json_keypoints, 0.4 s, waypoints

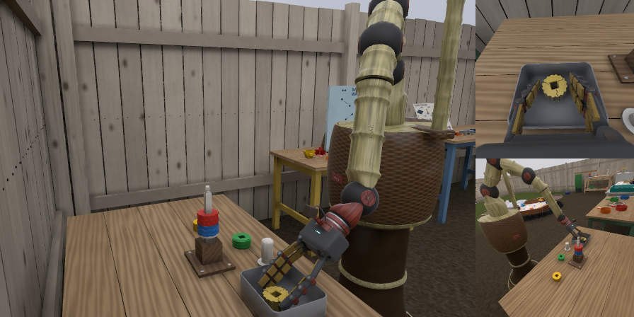R 638 407 37, 77 9 -63, 11 -99 0, 68. Camera 937 979 474, -33 -92 -22, -94 34 0
{"arm": {"points": [545.4, 397.1, 112.3, 633.6, 451.2, 37.3, 643.1, 363.5, 37.0]}}

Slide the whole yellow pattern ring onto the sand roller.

{"arm": {"points": [545.8, 397.9, 126.7, 634.1, 451.9, 51.7, 643.6, 364.3, 51.4]}}
